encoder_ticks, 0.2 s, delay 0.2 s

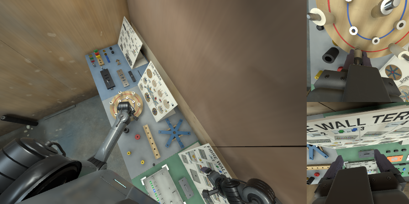R joints 37 77 -80 132 -63 -35 165, 221 -325 227, 0 0 -100, -50 -87 0, 94. L joints -14 -5 8 98 24 -83 36, 329 303 89, 0 0 -100, 93 -36 0, 24. Torso joints 681. Base. Head 29 68. Camera 210 27 969, 33 18 -93, 48 -88 0
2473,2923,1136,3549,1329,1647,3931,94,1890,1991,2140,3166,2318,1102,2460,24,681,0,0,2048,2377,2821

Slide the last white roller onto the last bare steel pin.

2473,2923,1136,3550,1329,1647,3930,94,1891,1985,2146,3153,2314,1118,2457,42,681,0,0,2048,2375,2820
